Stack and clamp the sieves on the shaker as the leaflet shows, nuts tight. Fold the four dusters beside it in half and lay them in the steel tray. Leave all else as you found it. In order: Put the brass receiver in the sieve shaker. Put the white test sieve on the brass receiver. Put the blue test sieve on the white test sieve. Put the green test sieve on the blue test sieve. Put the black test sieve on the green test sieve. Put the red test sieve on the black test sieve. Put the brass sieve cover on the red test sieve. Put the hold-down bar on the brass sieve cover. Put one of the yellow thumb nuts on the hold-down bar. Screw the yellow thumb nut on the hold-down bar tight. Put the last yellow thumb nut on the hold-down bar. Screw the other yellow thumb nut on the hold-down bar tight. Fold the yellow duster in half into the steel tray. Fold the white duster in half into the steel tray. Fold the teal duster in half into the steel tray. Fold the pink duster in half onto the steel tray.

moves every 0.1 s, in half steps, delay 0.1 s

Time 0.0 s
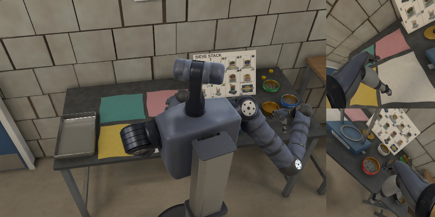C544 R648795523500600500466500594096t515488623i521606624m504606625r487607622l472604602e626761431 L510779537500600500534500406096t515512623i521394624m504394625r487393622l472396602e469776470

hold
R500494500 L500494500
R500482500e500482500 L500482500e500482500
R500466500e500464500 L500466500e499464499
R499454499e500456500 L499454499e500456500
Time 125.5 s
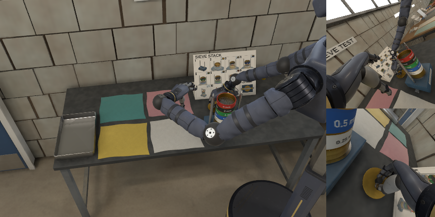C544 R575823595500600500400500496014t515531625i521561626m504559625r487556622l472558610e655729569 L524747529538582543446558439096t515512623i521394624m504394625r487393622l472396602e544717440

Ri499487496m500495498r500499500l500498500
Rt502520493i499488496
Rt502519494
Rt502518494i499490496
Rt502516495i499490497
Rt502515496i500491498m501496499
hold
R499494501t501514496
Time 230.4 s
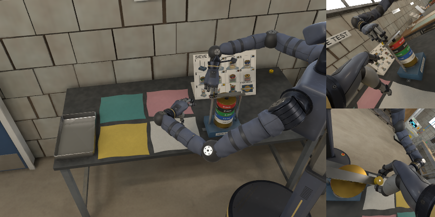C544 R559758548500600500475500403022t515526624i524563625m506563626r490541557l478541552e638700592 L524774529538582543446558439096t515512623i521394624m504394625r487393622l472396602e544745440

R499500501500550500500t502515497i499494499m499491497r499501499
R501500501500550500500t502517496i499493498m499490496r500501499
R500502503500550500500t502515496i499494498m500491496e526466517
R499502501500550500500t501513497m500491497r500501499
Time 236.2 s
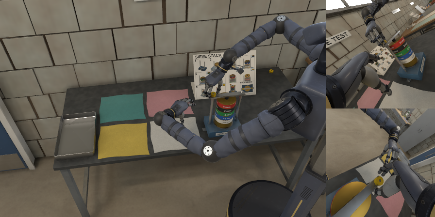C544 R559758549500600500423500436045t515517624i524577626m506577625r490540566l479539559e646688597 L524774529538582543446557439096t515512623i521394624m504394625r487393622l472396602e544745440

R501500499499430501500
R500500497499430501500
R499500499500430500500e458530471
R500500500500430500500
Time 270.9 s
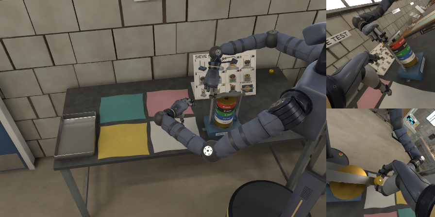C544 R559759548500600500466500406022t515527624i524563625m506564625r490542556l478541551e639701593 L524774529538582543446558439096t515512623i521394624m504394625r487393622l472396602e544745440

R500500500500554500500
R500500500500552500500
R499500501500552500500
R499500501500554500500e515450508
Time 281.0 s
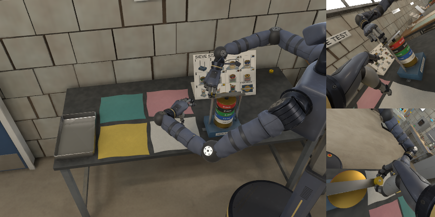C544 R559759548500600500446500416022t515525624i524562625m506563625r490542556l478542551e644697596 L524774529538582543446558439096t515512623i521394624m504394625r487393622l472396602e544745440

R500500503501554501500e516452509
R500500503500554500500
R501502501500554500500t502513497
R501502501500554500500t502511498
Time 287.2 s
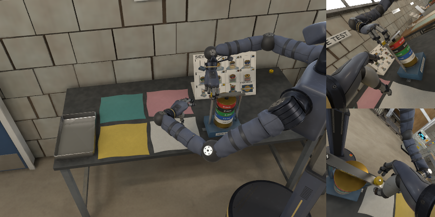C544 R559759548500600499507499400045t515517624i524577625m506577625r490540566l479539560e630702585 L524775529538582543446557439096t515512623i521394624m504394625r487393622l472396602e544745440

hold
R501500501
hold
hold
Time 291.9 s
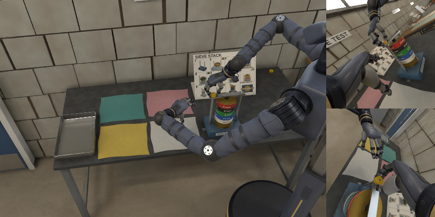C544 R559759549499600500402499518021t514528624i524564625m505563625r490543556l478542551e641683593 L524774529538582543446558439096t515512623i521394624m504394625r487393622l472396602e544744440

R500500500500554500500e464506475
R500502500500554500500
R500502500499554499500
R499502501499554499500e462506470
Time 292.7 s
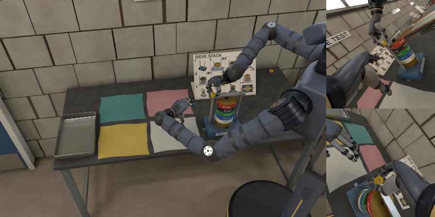C544 R559759549499600500442499581021t514528624i524564625m505563625r490543556l478542551e628686583 L524774529538582543446558439096t515512623i521394624m504394625r487393622l472396602e544745440

R500500500501518499500
hold
R500502500499502499500
hold
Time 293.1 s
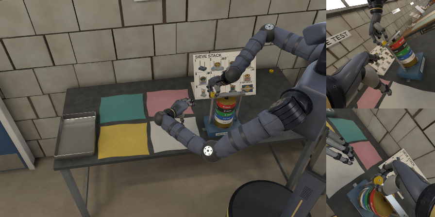C544 R559759549500600501451499587021t514528624i524564625m505563625r490543556l478542551e626687582 L524774529538582543446558439096t515512623i521394624m504394625r487393622l472396602e544745440

Rt503516496i499493499
Rt501508498i499496499m500496498
Rt499500500i500500499m500501500
Rt500498500i500502500m500502500
Rt500497500i500503500m500503500
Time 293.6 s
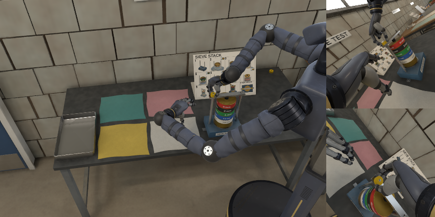C544 R559759549500600500451500587024t514526624i524566624m505564625r490543556l478542551e626687582 L524774529538582543446558439096t515512623i521394624m504394625r487393622l472396602e544745440

R500500500t500496500i500504500m500504500
Rt501492500i500510500m500511500r500499502l500499502
Ri500511500m500511500r500499504l500499503
Ri500507501m501508500r500497505l501498506
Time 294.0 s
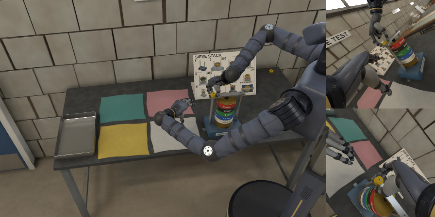C544 R559759549500600500451500587040t515519624i524574625m505573625r490542558l478541552e626687582 L524774529538582543446558439096t515512623i521394624m504394625r487393622l472396602e544745440

Rr500499506l500500504
Rt500499500l500500502
Rr500501504l500500502
R500498497r500500502
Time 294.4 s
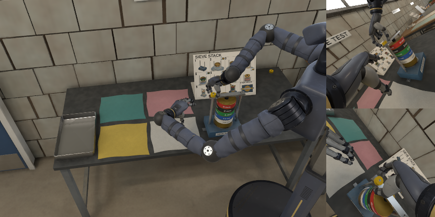C544 R559759549500600500451500587044t515517624i524577626m506576625r490541564l478540556e626687582 L524774529538582543446558439096t515512623i521394624m504394625r487393622l472396602e544745440

R502498496500492500500r500500502
R501500499500480500500r500499501l500500502
R501500501501468501500e519488518
R501500501500456500500
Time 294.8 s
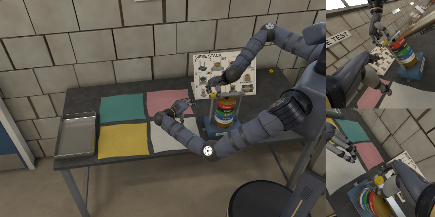C544 R559759548500600501439500579045t515517624i524577626m506576625r490540566l478540559e628686584 L524774529538582543446558439096t515512623i521394624m504394625r487393622l472396602e544744440

R501500499500444500500l501499501
R501500501499436501500e545490535
R501498501499430501500
R500498500500430500500
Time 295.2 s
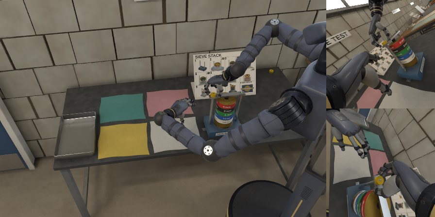C544 R559759548500600500409500542045t515517624i524577626m506576625r490540566l479539560e637684591 L524775529538582543446558439096t515512623i521394624m504394625r487393622l472396602e544745440

R500498500500430500500e542488526
R500500500499430501500
R500500500497432500500
R501500501499438499500e514472504
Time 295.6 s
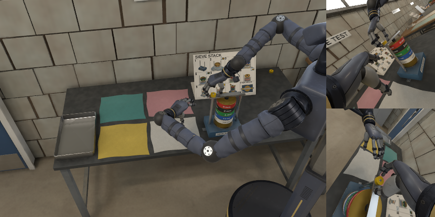C544 R559759548500600500400500490044t515517624i524577626m506576625r490540566l479539560e644682595 L524774529538582543446558439096t515512623i521394624m504394625r487393622l472396602e544745440

R500500503500442500500
R499500501499446501500
R499498501499448501500
R499500501500442500500e506580513
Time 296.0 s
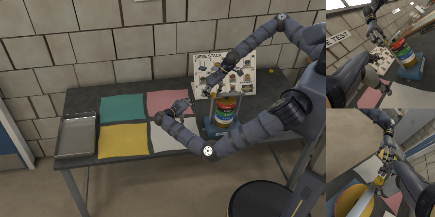C544 R559758548500600500413500451044t515517624i524577626m506576625r490540566l479539560e646683596 L524774529538582543446558439096t515512623i521394624m504394625r487393622l472396602e544745440

R501502501500434500500
R501502501499430501500
R500498497499428501500
R500500497500428500500
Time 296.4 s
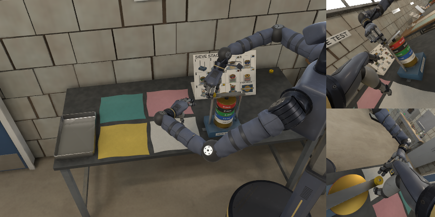C544 R559759548500600499449499414044t515517624i524577626m506576625r490540566l479539560e643699595 L524774529538582543446557439096t515512623i521394624m504394625r487393622l472396602e544745440

R499500499501428501500
R500500500501434501500e452506465
R500500500500446500500
R500498500500460500500
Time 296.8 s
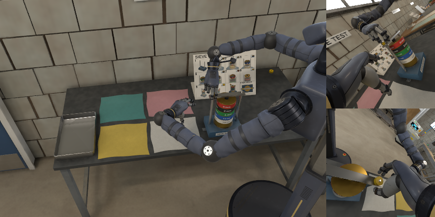C544 R559759548500600499495499400044t515517624i524577626m506576625r490540566l479539560e633702588 L524774529538582543446558439096t515512623i521394624m504394625r487393622l472396602e544745440

R500500500501472499500
R501500501503484500500
hold
R500500500500498500500
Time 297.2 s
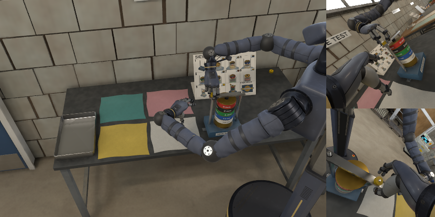C544 R559759548500600500509500400044t515517624i524577626m506576625r490540566l479539560e630702585 L524774529538582543446558439096t515512623i521394624m504394625r487393622l472396602e544745440

R500500500
hold
Rt500505500i500495500m500495500
hold
Ri500494500m500495500
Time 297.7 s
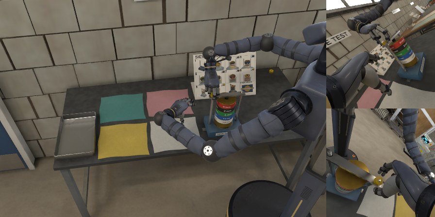C544 R559759548500600499510499400040t515519624i524575626m506574625r490540566l479539560e630703584 L524774529538582543446558439096t515512623i521394624m504394625r487393622l472396602e544745440

Rt500504500i500494500m500495500
Rt500503500i500494500m500495500
Rt500503500i500494500m500495500
Rt500504500i500494500m500495500
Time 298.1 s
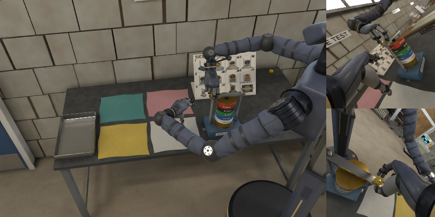C544 R559759548500600500510500400029t515523624i524567626m506568625r490540566l479539560e630703585 L524774529538582543446558439096t515512623i521394624m504394625r487393622l472396602e544745440

Rt500504500i500494500m500495500
Rt500499500i500494500m500495500
Rt500501500i499498500m500499500
Rt500508498i499496498m500497498l500500499
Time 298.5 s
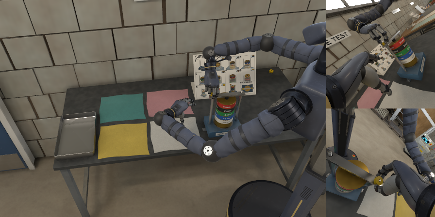C544 R559758548500600499510499400024t515524625i524563626m506563626r490540566l479539560e630703585 L524774529538582543446558439096t515512623i521394624m504394625r487393622l472396602e544745440

Rt501516496i498494497m500495497r500500497l500500497
Rt501520495i499491497m500493497l501500497
Rt501518495r500500497
Rr500500497l501501497
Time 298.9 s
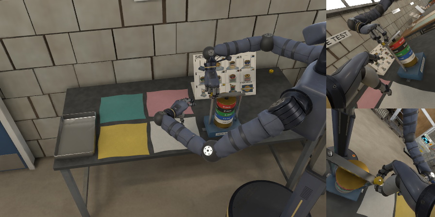C544 R559759548500600500510500400021t515526624i524562625m507563625r490540563l479539557e630703585 L524774529538582543446558439096t515512623i521394624m504394625r487393622l472396602e544745440

Rm499492497
Ri498491497r500500497
Rr500500497l500500498
hold
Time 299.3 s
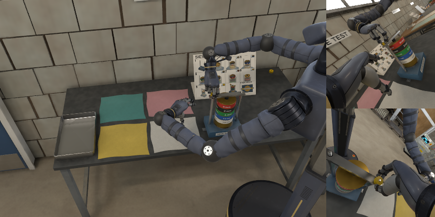C544 R559759548500600499510499400021t515527624i524562626m506563625r490540560l479540555e630703585 L524774529538582543446558439096t515512623i521394624m504394625r487393622l472396602e544745440

R500500500500504500500r500501497l500500498
R500500500500512500500
R500500500500520500500
R500500500500526500500r499501499l500501499
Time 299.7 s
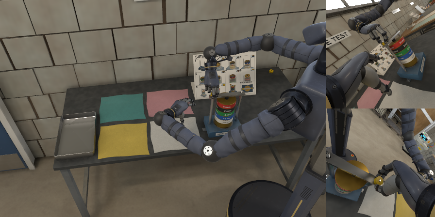C544 R559759548500600500503500400021t515526624i524562625m506563625r491541557l479540552e631703585 L524774529538582543446558439096t515512623i521394624m504394625r487393622l472396602e544745440

R500500500500532500500
R499500501500540500500e531488526
R499500501500542500500r500502499l500501499
R500500500500542500500
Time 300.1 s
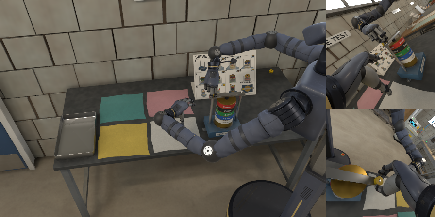C544 R559759548500600500473500404021t514526624i524562625m506563625r490542556l478541551e638701591 L524774529538582543446558439096t515512623i521394624m504394625r487393622l472396602e544745440

R500500500500542500500
R499500501500542500500
R499500501501544501500
R500500500501544501500e521468514
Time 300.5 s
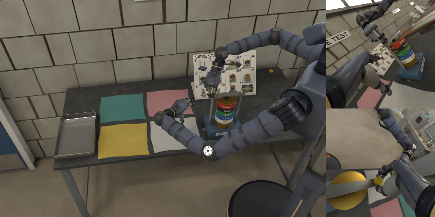C544 R559759548500600500443500418021t514526624i524562625m506563625r490543556l478542551e644698596 L524774529538582543446558439096t515512623i521394624m504394625r487393622l472396602e544745440

R499500501500542500500
R499500501500542500500
R500500500500542500500t503517495
R500500500500542500500
